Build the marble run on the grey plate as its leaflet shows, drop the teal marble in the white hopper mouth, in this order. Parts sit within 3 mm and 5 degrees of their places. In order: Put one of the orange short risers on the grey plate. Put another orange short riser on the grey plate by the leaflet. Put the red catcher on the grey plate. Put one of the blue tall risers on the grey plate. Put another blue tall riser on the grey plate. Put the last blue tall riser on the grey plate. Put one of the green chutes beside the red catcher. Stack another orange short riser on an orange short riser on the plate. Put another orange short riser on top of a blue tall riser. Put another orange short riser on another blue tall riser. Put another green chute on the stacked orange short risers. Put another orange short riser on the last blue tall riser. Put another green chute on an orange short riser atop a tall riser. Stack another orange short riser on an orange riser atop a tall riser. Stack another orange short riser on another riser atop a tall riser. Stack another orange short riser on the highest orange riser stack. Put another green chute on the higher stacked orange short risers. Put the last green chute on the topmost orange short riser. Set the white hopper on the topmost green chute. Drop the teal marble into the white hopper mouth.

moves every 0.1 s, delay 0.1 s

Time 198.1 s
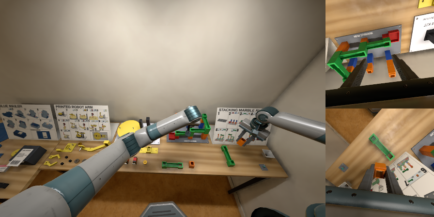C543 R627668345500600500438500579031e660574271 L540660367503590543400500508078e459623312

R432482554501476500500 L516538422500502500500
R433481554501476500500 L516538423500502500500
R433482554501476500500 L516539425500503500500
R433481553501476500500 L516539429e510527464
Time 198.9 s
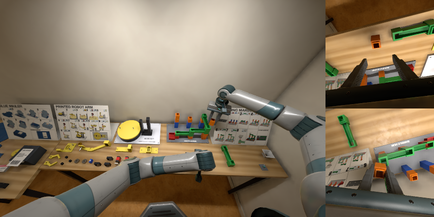C543 R587657378499600500408500538031e635584309 L550684325505590543401500512078e463642291

R434491553501477500500
R437500549501478500500 L499501497500500500500
R451514538501483500500
R467524525501488500500
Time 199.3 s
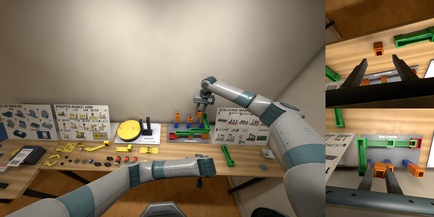C543 R567654395500600499401500514031e616583325 L551688321505591542401500513078e464643289

R483523512
hold
R498506500
L500499499
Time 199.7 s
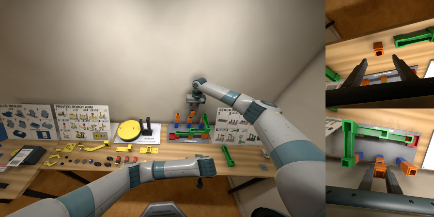C543 R559661401500600500400500503031e606586330 L551688321505591542401500513078e464643288

hold
hold
hold
hold
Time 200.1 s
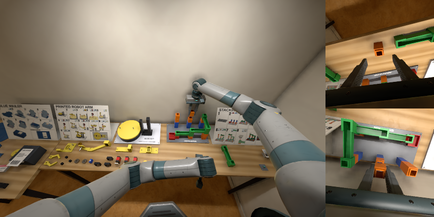C543 R559661402500600500400500503031e605587330 L551688321505591542401500513078e464643289

R499506499 L499511499500500500470
R499513499 L498523499
R499519499500500499500 L498533499
R499520499 L498533499
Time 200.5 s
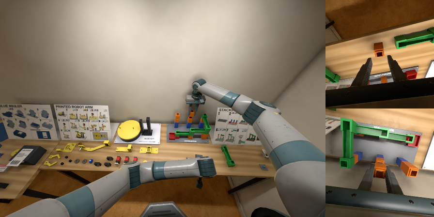C543 R559663402500600500400500503031e605587330 L551690321505591542401500513048e464644288

R499518499 L498528499
R500515498 L499523498e497503497
R500511499501500500500 L499516499
R499508499 L500509499
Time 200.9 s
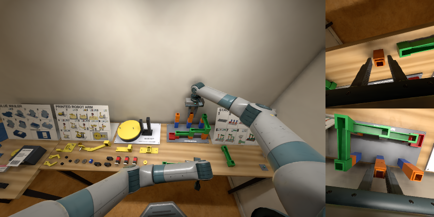C543 R559669402500600500400500503031e603590330 L550700321505591542401500513048e463646285

R499505499 L499504500
L499501499
hold
L499499499500500500460
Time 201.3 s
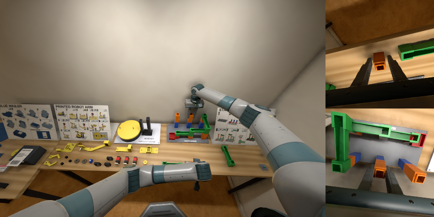C543 R559671402500600500400500503031e603591330 L550702321505591542401500513048e462646285

L500499499500500500460
L500499499500500500460
hold
hold
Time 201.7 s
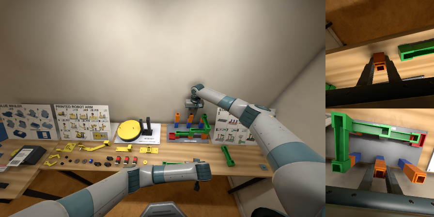C543 R559671402500600500400500503031e603591330 L551703321505591542401500513031e463646285

hold
R499500499500500500514
hold
hold
hold
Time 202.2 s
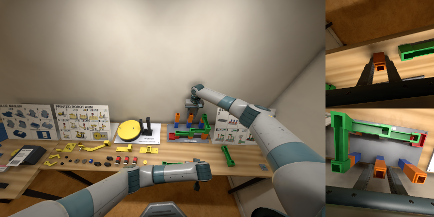C543 R559671402500600500400500503045e603591330 L551703321505591542401500513031e463646285

hold
hold
R499491498 L498495505
R499480499 L495488515
R500462498e507479504 L492478529500499500500
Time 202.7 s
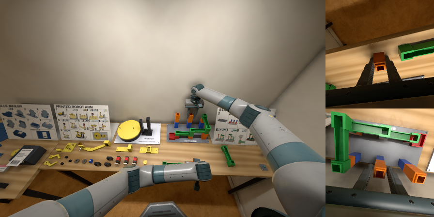C543 R559671402500600500400500503045e603591330 L550702322505591542401500513031e463646285

R500444498 L489468544
R507436489500494500500 L486461555500498500500
R517440474500486500500 L484456562500498500500e494473537
R530460457499477500500 L483454565501497500500e494470539
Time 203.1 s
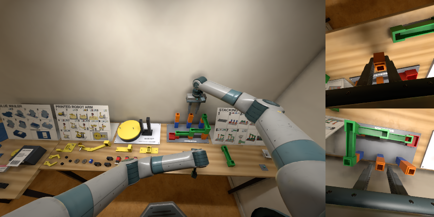C543 R560655400500600501400500501045e607584330 L547693335505591542401500512031e461642291

R540487445499470500500 L484453566501497500500e495468539
R545510437499466500500 L485453567e496466538
R547525434499464500500 L484453567501498500500e498465536
R547531434499463500533 L483453568501498499500e499463535
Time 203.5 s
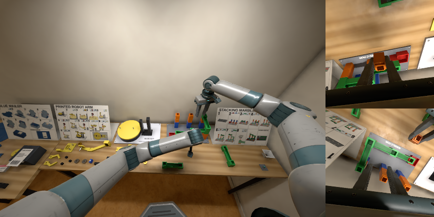C543 R571651385500600501404500471045e623580321 L543680355503591542400499509031e459633303

R547533433499463500500 L483452567501497499500e500462533
R546533434499463500500 L483452567
R546532434499464500500 L483452566500497500500
R547533434499464500500 L483453566
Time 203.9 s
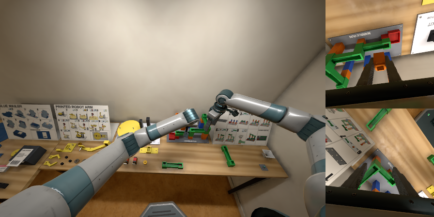C543 R586661365500600501423501436078e640581304 L538666376503591542400500506031e459621313

R547532434499464500500 L484455565500498500500
R547532434500464500500 L485463560501498500500
R547532434500464500500 L486474551
R546533435500464500500 L490485536
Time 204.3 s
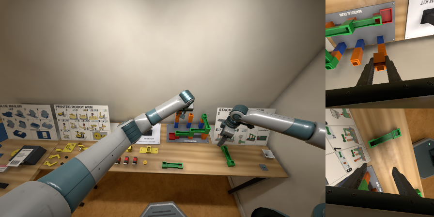C543 R600671346500600500453500412078e653580286 L533653396501591542400500504031e461608322

R545533437500465500500 L493493521
R540533444500469500500
R531532455500475500500
R521526469500483500500
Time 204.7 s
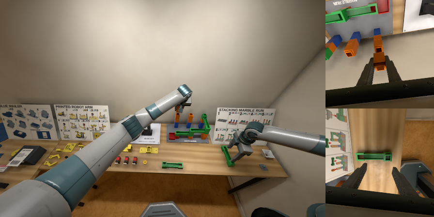C543 R614682328500600501487500401078e660575270 L531651404501591542400500504031e463603325

R511517482
hold
hold
R500499498
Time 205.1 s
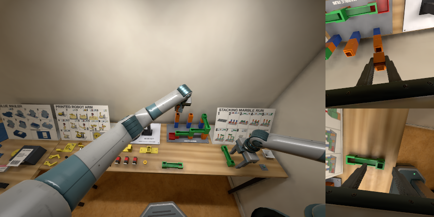C543 R618688322499600500498500400078e662574265 L531651404501591543400499504031e462603324

hold
hold
R499507499500500499470 L500506498500499499500
R499515499 L500513498
R499521499 L500519498e504504497
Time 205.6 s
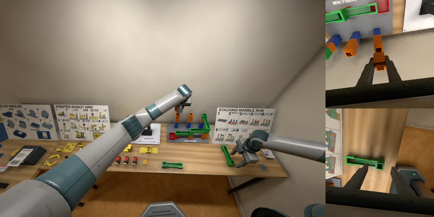C543 R618689322500600500498500400054e662574265 L531652404501591542400500503031e463603325

R499521499 L499520499
R499518499500500500500 L499518499
R499513499 L498515498
R499509499 L499511498
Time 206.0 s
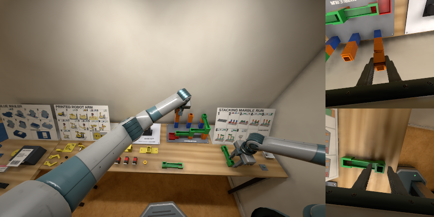C543 R618695322500600500498500400048e661577267 L531658404501591542400500503031e463605323

R499506499 L499508498
L499505499
hold
hold
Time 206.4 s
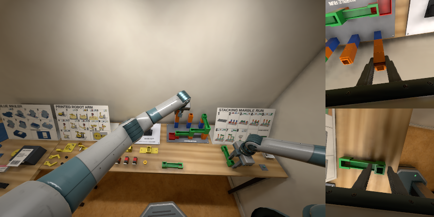C543 R618698322500600500498500400048e660579268 L531661404501591542400500503031e463606323

R499499499500500500460
R499499499500500500460
R499499499500500500460
R499499499500500500490
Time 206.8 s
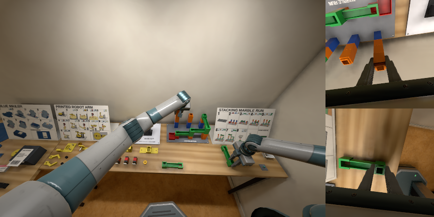C543 R618698322500600500498500400031e660579268 L531661404501591542400500503031e463606323

R499499499500500500490
R499499499500500500490
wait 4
R499486499 L499499499499500500514
R499472499
R499451500
R495436500500501500500 L499495498
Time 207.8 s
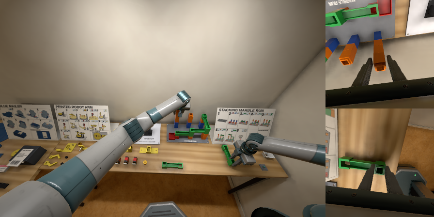C543 R618694322500600500498500400031e661578267 L531661404501591542400500503045e463606322

R486427505500506500500 L499485498
R473426510500512500500 L499472498
R456436518500519500500e495495521 L498454498
R442448525499525500500 L495440496
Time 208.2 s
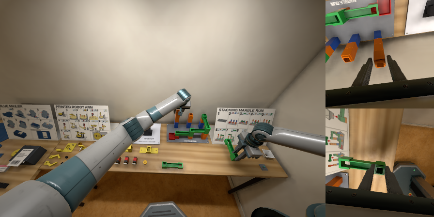C543 R614673324500600501491501400031e663570263 L531657404501591542400500503045e463605323

R432460530499530500500 L484436487498500500500
R427468533499533500500 L469442475496500500500e469488512
R426472535500534500500 L453464462494500500500e455505505
R427473538500534500500 L442487452492500500500e446518498
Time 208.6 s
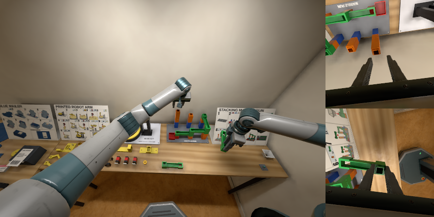C543 R594660333500600500461500408031e658573276 L526638400502592540400501503045e458600327

R432472545501534500500 L436507446491500501500e442528490
R438472552500534500500 L434517445490500501500e433521490
R447472560501534500500 L434521444490500501500e423505494
R456472567501534500500 L434523444490500501515e414488497
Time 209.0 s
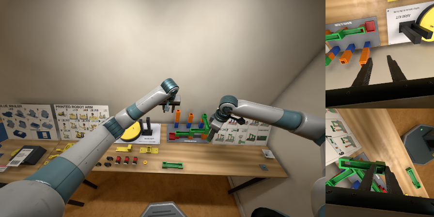C543 R574652347500600499431500428031e646579297 L508639385502594533400501503045e441607325

R466472572501534500500 L434523443490500501500e410474497
R474473576501534500500 L433524442489500501500e413473492
R480473578501534500500 L432524442489500500500e420484482
R484475580501534500500 L433524441488500500500e429497473
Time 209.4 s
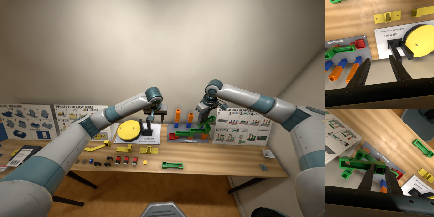C543 R564644369500600499409499458031e632580314 L489646368501597525400500503060e414602323

R487483580501534499500 L433524442488500500500e434506466
R489493576501532499500 L434524442489499500500
R492509560502525499500 L434524443489499500500
R495521540502517499500 L434523444490500501500
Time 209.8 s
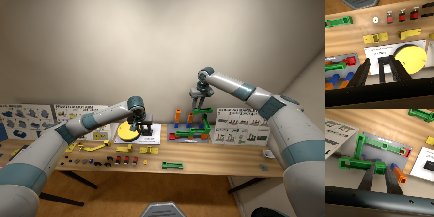C543 R560639394499600498400499492031e616577327 L469653351501599514400500503060e393602314

R498521520 L436524444490500501500
L439524446491500501500
L450525455492500501500
R501502500501501500500 L462524466494500500500
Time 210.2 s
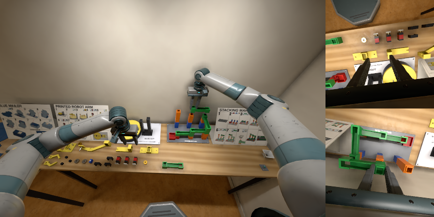C543 R559645401500600500400500503031e608579331 L450661335500600505400500503060e375604299

L477519479496500500500
L488511489
hold
hold
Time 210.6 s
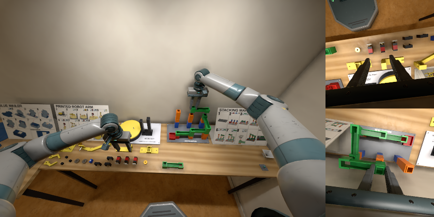C543 R559646402500600500400500503031e608580331 L442666329500600500400500503060e366604290

hold
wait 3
R501499498
L501500499
hold
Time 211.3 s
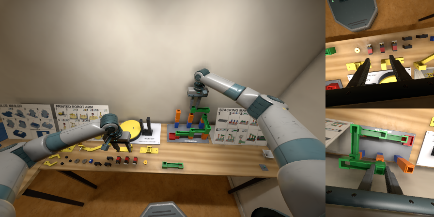C543 R559646402500600500400500503031e608580331 L442666329500600500400500503060e366604290

hold
hold
hold
R500506499
R499513498
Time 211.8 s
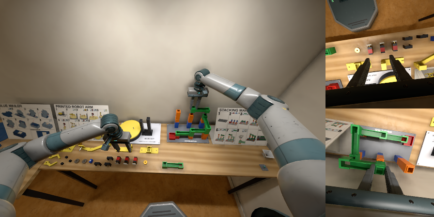C543 R560646402500600500400500503031e608580331 L442667329500600500400500503060e366604290

R499520498
R499521499
R500518499
R500515498e495504502
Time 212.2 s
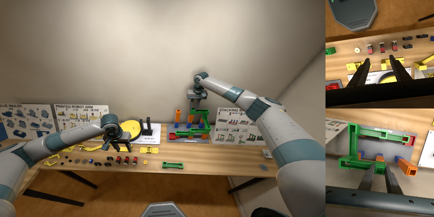C543 R559651402500600500400500504031e608582331 L442667329500600500400500503060e366604290

R501511498e496502502 L500499499
R501508499
R501505499
hold
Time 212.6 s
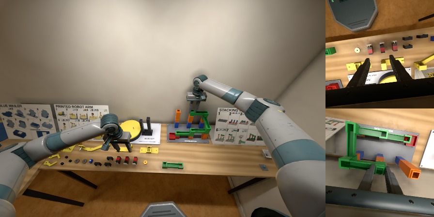C543 R559655401500600500400500503031e607584330 L442667329500600500400500503060e366604290

hold
hold
hold
R500500499500500500514
hold
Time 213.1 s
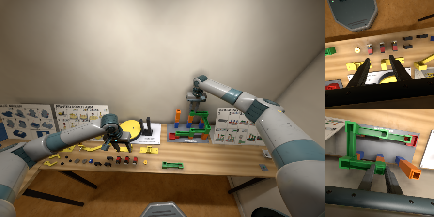C543 R559656402500600500400500503033e607584331 L442667329500600500400500503060e366604290

R500499499
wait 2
R500498498
R500496499
R500487499
R499475496
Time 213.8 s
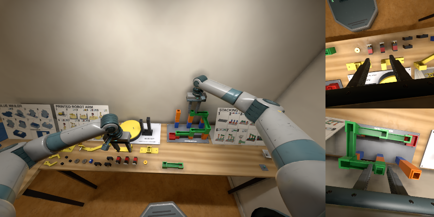C543 R559656401500600500400500503045e607584330 L442667329500600500400500503060e366604290

R495465483
R489460466
R483468447
R479479433
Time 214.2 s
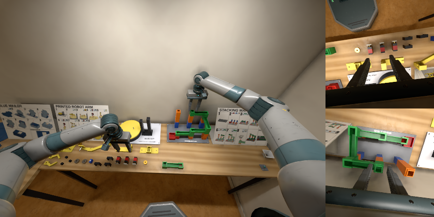C543 R558647398500600500400500504045e610581330 L442667329500600500400500503060e366604290

R475491424e524504484
R473499420499500500533e519510485
R470506420e511512489
R466513422
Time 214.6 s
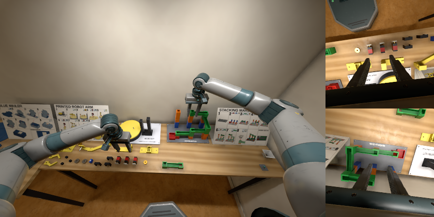C543 R551642378501600501400500504059e618581325 L442667329500600500400500503060e366604290

R463520426
R460527429
R457534435
R454540440
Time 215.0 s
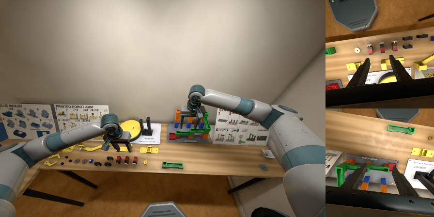C543 R540647355501600501400501504078e619587323 L442667329500600500400500503060e366604290

R452545446
R451549450499499501500
R451550453
R451551455e457542498
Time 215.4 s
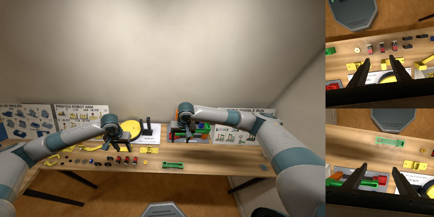C543 R526661338501600500400501503078e609599323 L442667329500600500400500503060e366604290

R453552457e456541495
R455551460e458539493
R464547467
R473540475
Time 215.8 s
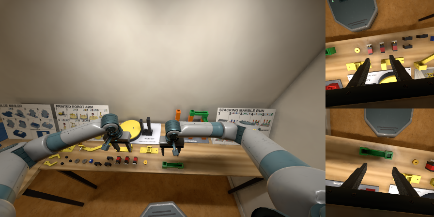C543 R512677325501600500400501503078e596612322 L442667329500600500400500503060e366604290

R485527484
hold
hold
hold
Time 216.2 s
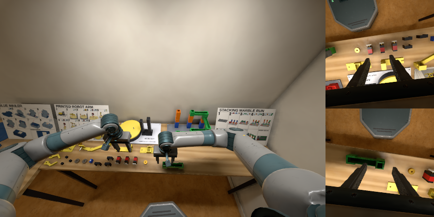C543 R505687319500600500400500503078e589620320 L442667329500600500400500503060e367604290

R500500499
hold
R500501499500500500470
R501507500
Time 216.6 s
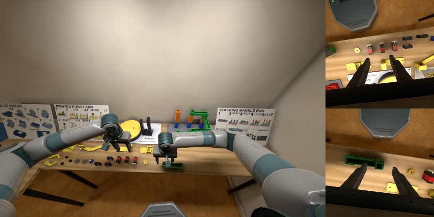C543 R504688319500600500400500503075e589620320 L442667329500600500400500503060e366604290

R501515500500501500500
R502520500
R501521499
R501518499
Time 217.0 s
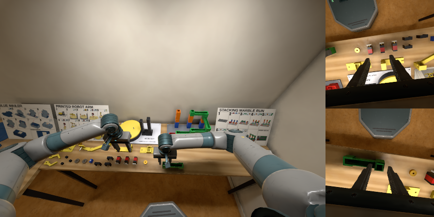C543 R505692319500600500400500503048e589621318 L442667329500600500400500503060e366604290

R501515499
R501511500
hold
R500503499
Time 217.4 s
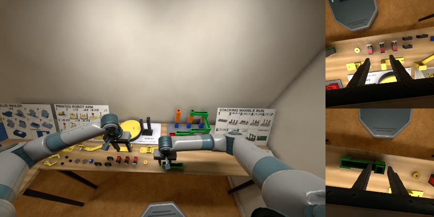C543 R505697319500600500400500504048e589623317 L442667329500600500400500503060e366604290

hold
hold
R501500499500500500460
R501499499500500500460
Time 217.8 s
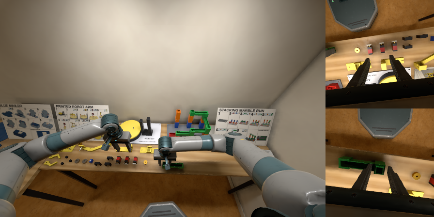C543 R505698319500600500400500504048e589624316 L442667329500600500400500503060e367604290

R501499499500500500460
R501499500500500500490
R501499500500500500490
R501499500500500500490
hold
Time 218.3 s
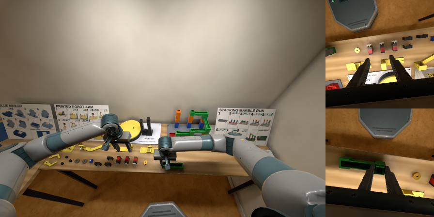C543 R505698319500600500400500504031e589624316 L442667329500600500400500503060e366604290

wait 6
R501500499
hold
hold
R505491509
R509481521
R514467539e512471518
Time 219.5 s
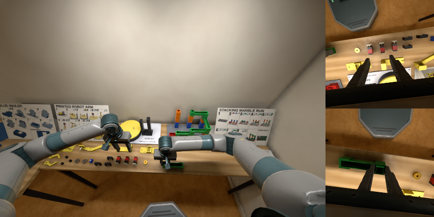C543 R505697320500600500400500504031e589624316 L442667329500600500400500503060e367604290

R518457551e515463522
R520450561e515458524
R522447565e515457523
R522446566e513457522
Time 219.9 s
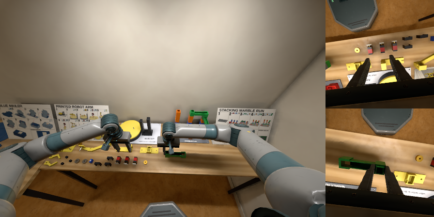C543 R510685336500600499400500504031e593614322 L442667329500600500400500503060e366604290

R523446566
R523445567501500500500
R523445567
R523445567
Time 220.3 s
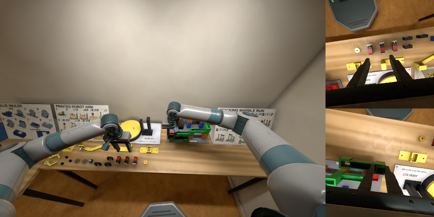C543 R517668356500600499400500503031e597601328 L442667329500600500400500503060e366604290

R523446566
R523446566
R522446566
R522446566e485459517
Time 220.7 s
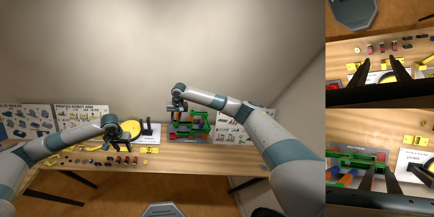C543 R524652377500600499400500503031e597589333 L442667329500600500400500503060e366604290

R522449564
R519460556
R516474546
R511487529
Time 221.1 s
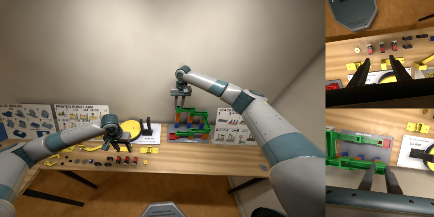C543 R530638397500600499400500503031e593578338 L442667329500600500400500503060e366604290

hold
hold
hold
hold
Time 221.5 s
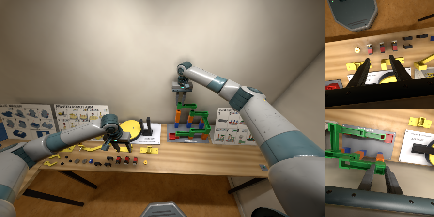C543 R532636402500600500400500503031e590575339 L442667329500600500400500503060e366604290

R500506499
R500513499
R500520499
R500521499
R501518498
